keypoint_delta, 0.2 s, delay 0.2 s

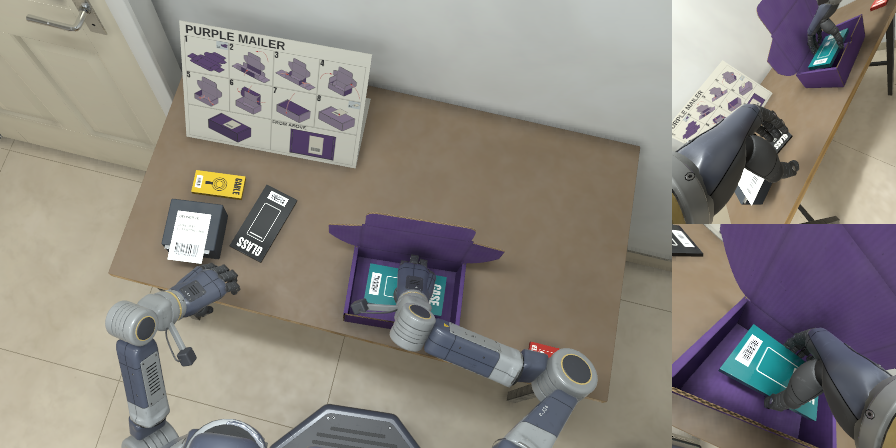R 135 1427 328, 1 100 1, 17 -2 98, 81, tips 15 -1 125, 21 95 126, 4 95 125, -13 95 122, -28 91 109. L -244 1345 288, 10 99 9, -74 14 -65, 47, tips 15 -16 124, 21 -77 125, 4 -78 125, -13 -78 121, -28 -80 109. Base. Camera 2279, -1 95 32, 100 1 0

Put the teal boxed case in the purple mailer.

R501553500502501514497501485t499529499i500485501m501490500r501496500l500501499 L500500500497500497504499502t500500500m500500500r500500500l500500500 B500500500
